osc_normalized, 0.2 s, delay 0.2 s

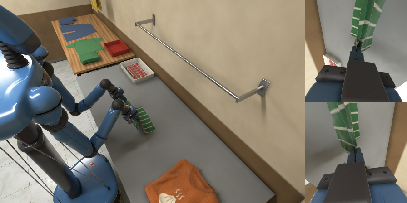R 508 -123 187, 51 -1 -86, 86 -1 51, 7. L 512 110 185, 51 -1 -86, -86 2 -51, 3. Base. Camera 208 -874 1133, 35 62 -70, 87 -50 -1

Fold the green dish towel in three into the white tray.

[0.096, 0.003, 0.168, 0.001, -0.126, 0.009, 0.91, 0.089, 0.005, 0.167, -0.002, -0.126, 0.011, 0.91, 0.000, 0.000, 0.000]
